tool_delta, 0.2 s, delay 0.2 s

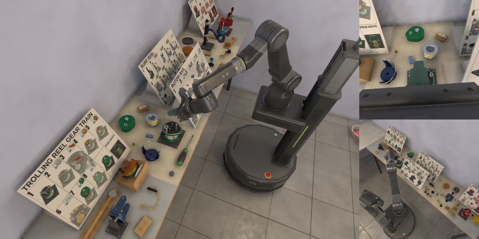R -40 829 720, -71 64 29, 37 0 93, 0. Base. Camera 1822, 0 77 64, 100 0 0

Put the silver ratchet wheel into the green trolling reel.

R496498502504503495532 B500500500
